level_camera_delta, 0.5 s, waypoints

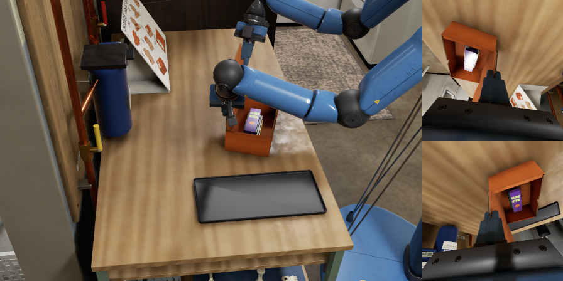R 122 861 1426, -20 87 -45, 91 0 -40, 2. L 58 861 1152, 3 87 50, -100 0 6, 2. Base. Camera 1822, 1 65 76, 100 -1 0

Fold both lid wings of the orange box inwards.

R523501484499559507498 L527501505504437506498 B500500500
